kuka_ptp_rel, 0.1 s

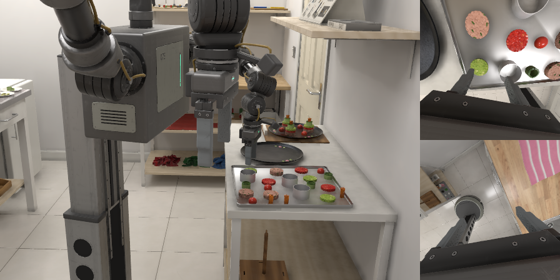R joints -9 131 13 111 -75 38 124, 386 -507 1302, 0 0 -100, 0 -100 0, 110. L joints 64 72 -89 133 -77 -23 144, 302 405 953, 0 0 -100, -8 -100 0, 68. Torso joints 872. Base. Camera 542 -1146 1521, -24 92 -30, 97 25 2

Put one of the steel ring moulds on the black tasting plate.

R: PTP_REL {A1 0.09, A2 -0.07, A3 0.00, A4 0.15, A5 -0.01, A6 -0.06, A7 0.10}
L: PTP_REL {A1 1.78, A2 -1.98, A3 -3.17, A4 0.65, A5 0.68, A6 -1.13, A7 -1.07}
